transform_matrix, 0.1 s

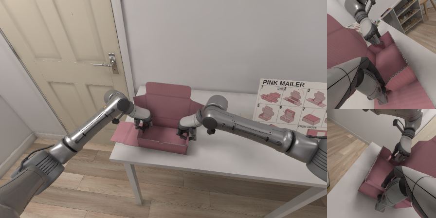R 598 -39 43, -1 -9 -100, 19 98 -9, 1, tips 17 37 123, 20 57 121, 7 50 66, -11 47 60. L 643 175 32, 10 0 -99, -20 98 -2, 0, tips 17 -34 122, 21 -48 120, 7 -51 68, -11 -47 60. Base. Camera 137 11 644, 73 10 -67, 13 -99 0
right matrix: -0.981 0.192 -0.013 0.598 0.193 0.977 -0.093 -0.039 -0.006 -0.094 -0.996 0.043; gripper: 0.001; thumb: 0.017 0.037 0.123; index: 0.020 0.057 0.121; middle: 0.007 0.050 0.066; ring: -0.011 0.047 0.060
left matrix: -0.975 -0.198 0.101 0.643 -0.199 0.980 0.000 0.175 -0.099 -0.020 -0.995 0.032; gripper: 0.000; thumb: 0.017 -0.034 0.122; index: 0.021 -0.048 0.120; middle: 0.007 -0.051 0.068; ring: -0.011 -0.047 0.060
base: 0.000 0.000 0.000

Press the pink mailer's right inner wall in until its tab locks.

right matrix: -0.990 0.140 -0.017 0.597 0.141 0.985 -0.096 -0.040 0.003 -0.097 -0.995 0.036; gripper: 0.000; thumb: 0.020 0.062 0.111; index: 0.023 0.042 0.112; middle: 0.007 0.048 0.068; ring: -0.011 0.047 0.061
left matrix: -0.963 -0.258 0.084 0.630 -0.259 0.966 -0.006 0.179 -0.080 -0.027 -0.996 0.026; thumb: 0.019 -0.057 0.113; index: 0.024 -0.033 0.108; middle: 0.007 -0.049 0.068; ring: -0.011 -0.047 0.061
